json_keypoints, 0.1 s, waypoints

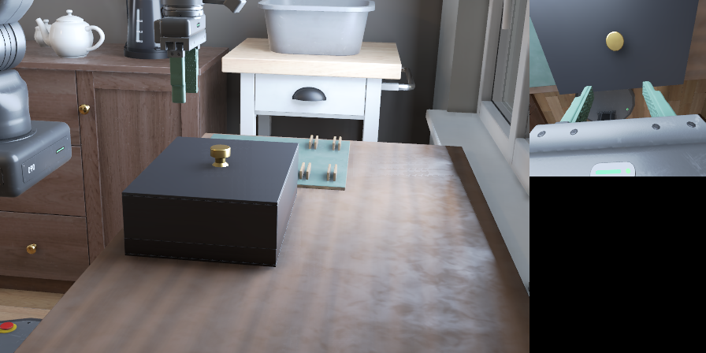R 504 -160 230, 0 0 -100, 0 -100 0, 70. Base. Camera 800 -1253 464, -14 94 -32, 99 15 1
{"arm": {"points": [503.4, -160.5, 350.1, 503.9, -115.4, 230.1, 504.0, -205.5, 230.1]}, "base": [0.0, 0.0, 0.000]}

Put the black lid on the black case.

{"arm": {"points": [496.3, -160.5, 353.9, 495.7, -116.0, 233.7, 496.8, -206.0, 234.0]}, "base": [0.0, 0.3, 0.000]}
